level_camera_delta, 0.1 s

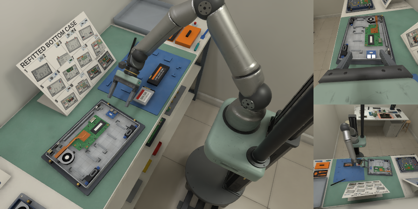R -162 794 587, -42 57 -70, -86 0 51, 84. Base. Camera 891, 1 82 58, 100 -1 0

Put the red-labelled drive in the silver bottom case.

R539503538501498499500
